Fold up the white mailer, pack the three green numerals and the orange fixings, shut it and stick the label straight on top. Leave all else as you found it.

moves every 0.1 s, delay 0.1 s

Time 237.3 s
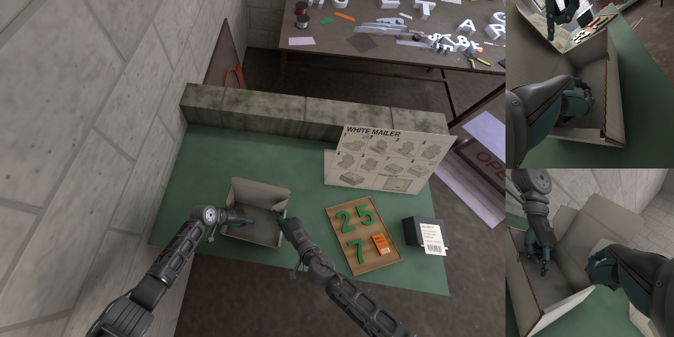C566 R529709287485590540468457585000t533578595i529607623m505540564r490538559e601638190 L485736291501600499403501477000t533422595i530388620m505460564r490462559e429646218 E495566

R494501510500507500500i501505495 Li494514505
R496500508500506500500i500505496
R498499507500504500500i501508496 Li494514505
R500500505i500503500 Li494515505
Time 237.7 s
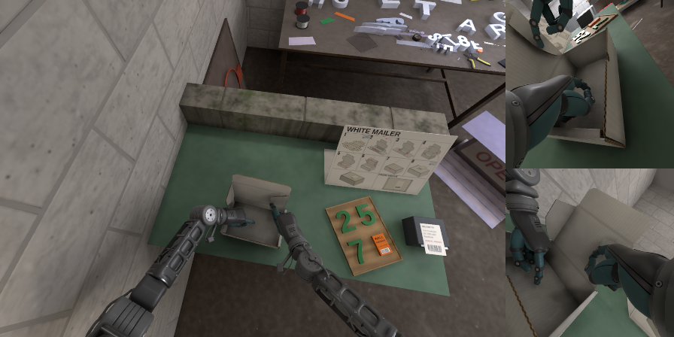C566 R527709291489591541476458587000t533578595i530611618m505540564r490538559e596640190 L485736291501600499403501477000t533422595i530388620m505460564r490462559e429646218 E495566

R501500504 Li494516505
R501500502i499499501
R499499494498498499500i499499501 Li494516505
R497497483495494498500i499499501
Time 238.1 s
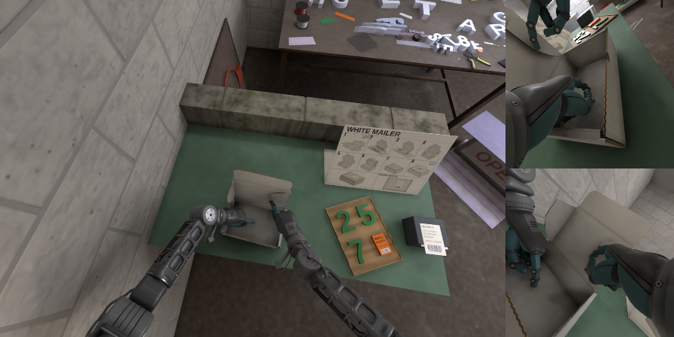C566 R527709292489591541476457587000t533578595i530612618m505540564r490538559e596640191 L485736291501600499403501477000t533422595i529388621m505460564r490462559e429646218 E495566

R495495475492491497500i499499501 Li493517505
R495495474490490496500i499500501
R495495475489490495500i500499502
R496495476489490495500
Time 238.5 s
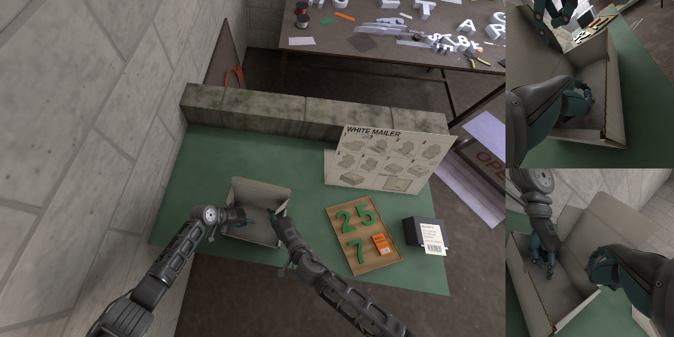C566 R524708283489595529464469588000t533578595i528611620m505540564r490538559e608636196 L485736291501600499403501477000t533422595i529389621m505460564r490462559e429646218 E495566

R504495474491492497500e526485516 Li494517504
R518495470494496498500
R530494469496500498500 Li494518504
R535491473497503499500
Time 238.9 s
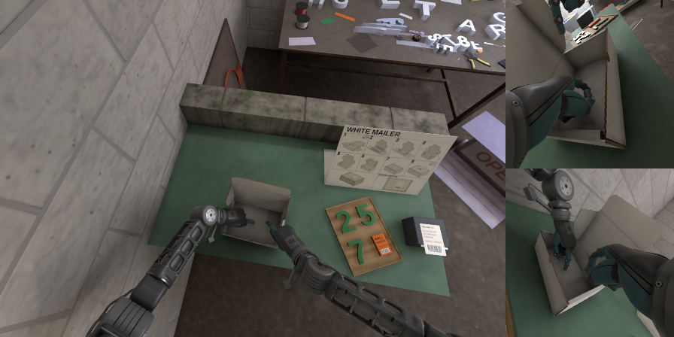C566 R529706271492598518455480587000t533578595i529610621m505540564r490538559e619628197 L485736291501600499403501477000t533422595i529390621m505460564r490462559e429646218 E495566

R537488481497506499500
R540486487497509499500 Li494518505
R531487493497508499500
R516493497
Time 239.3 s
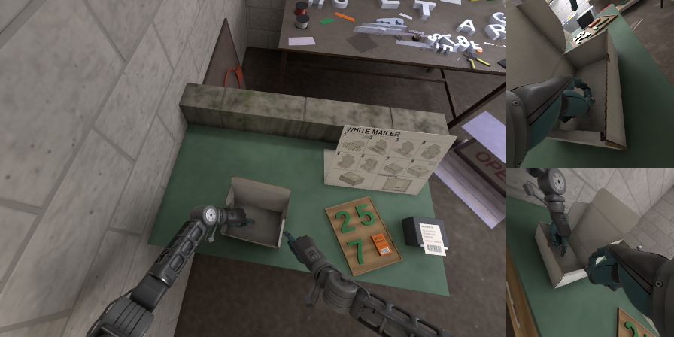C566 R544701263494599514463485592000t533578595i529610621m505540564r490538559e628616191 L485736291501600499403501477000t533422595i529390621m505460564r490462559e429646218 E495566

hold
hold
hold
Rt500499502m500500501
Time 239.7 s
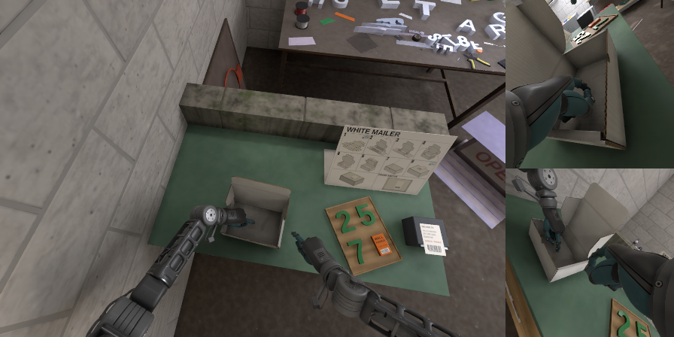C566 R546700263495599513464486592000t533578595i529610621m505540564r490538559e629615192 L485736291501600499403501477000t533422595i529390621m505460564r490462559e429646218 E495566

Rt499485515i498499501m500499512
Rt493453531i497497502m500510540r500500502
Rt488427527i496496502m500541556r500501504
Rt486432512i497497502m502564544r500501505
Rt489454498m501554518r500501504
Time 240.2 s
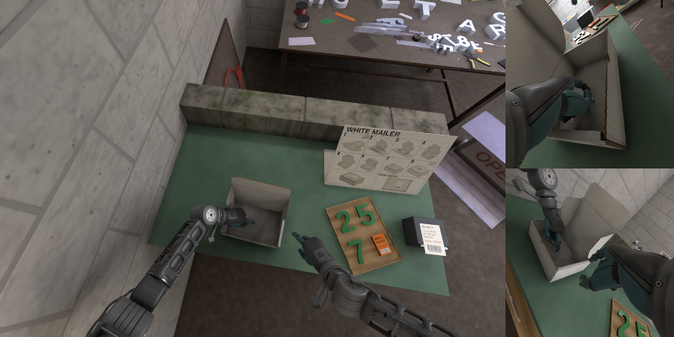C566 R546700263495599513464486592030t527534625i526607623m505551607r490538561e629615192 L485736291501600499403501477000t533422595i529390621m505460564r490462559e429646218 E495566

Rm500528502r500501503
Rm500510499r500501502
Rt499497499m500503500 Li494519505
hold
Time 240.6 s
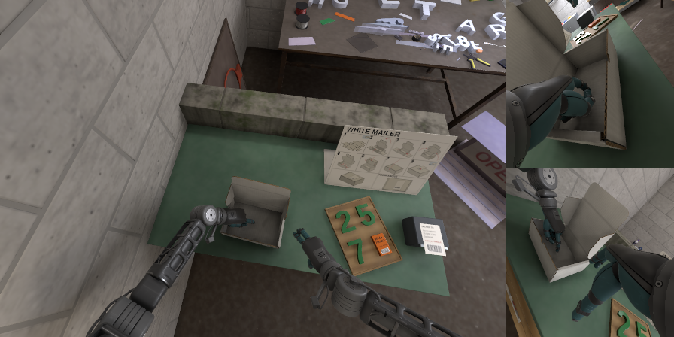C566 R546700263495599513464486592096t516489623i524606624m506605625r490540566e629615192 L485736291501600499403501477000t533422595i529390621m505460564r490462559e429646218 E495566

R507502499501501500500t499501500i500499500m500499500 L496500497499498508500
R520506499503501501500 L497480496499498510500
R534510498503502501500e512481494 L498461493500497510500
R544512499500502500500e515477500 L499450490500496506500i502494499
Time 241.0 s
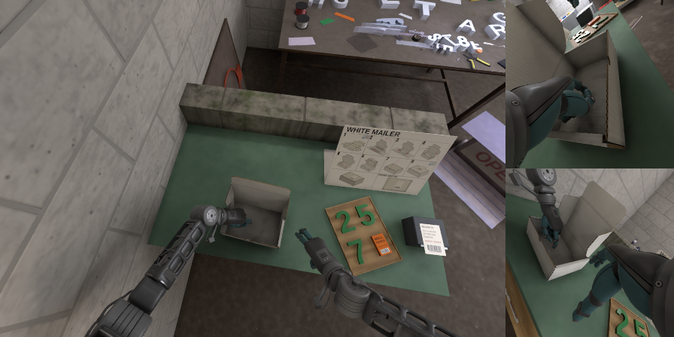C566 R550700263495599515465484592096t515489623i524605624m507605625r490540566e630614190 L484733290496600498403496476000t533422595i524404625m505460564r490462559e427646216 E495566

R550513501497502499500 L493453486500495502500i505485496
R552515501495503499500 L483459484501493500500i505485496
R552515500495503498500 L472466484501492499500
R552515500495503498500 L462473488501491499500
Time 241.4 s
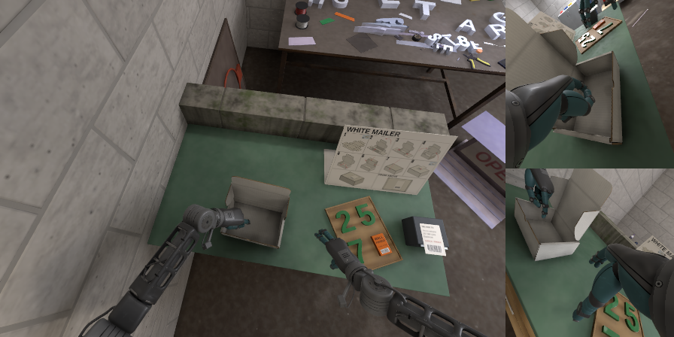C566 R572707262496599512469488594096t515489623i524605624m507605625r490540566e637602191 L480712285493600500406493467000t533422595i528392622m505460564r490462559e415644202 E495566

R552515501495503498500e509483507 L454480494500490499500e473489475
R553515501495503498500e508486507 L450485499500489499500e476488478
R554514501495503498500e506488505 L448488502500488500500
R553515500495503498500e504492503 L447490506501487501500
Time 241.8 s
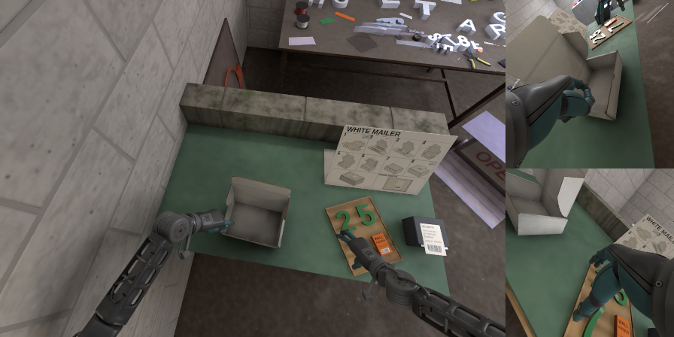C566 R595713262498600505472495596096t515489623i524605624m507605625r490540566e641595194 L461703283494600500411495454000t533422595i528391622m505460564r490462559e405639193 E495566

R541512500496502498500 L458493506501489500500
R521506500 L479497503500494500500
hold
hold
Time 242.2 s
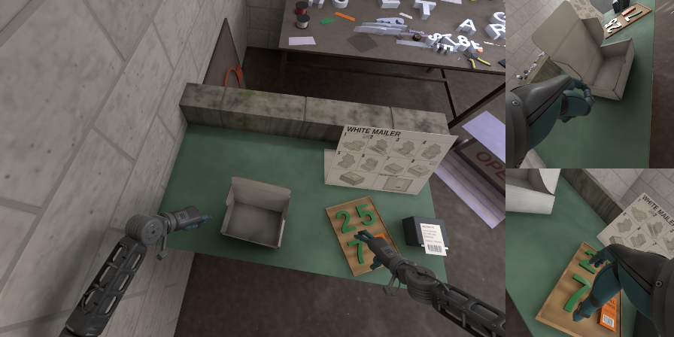C566 R608716262500600500475500597096t515489623i524605624m507605625r490540566e641594194 L448701284494600500418495443000t533422595i528391622m505460564r490462559e401636190 E495566

hold
hold
L500500501
hold
L500500501
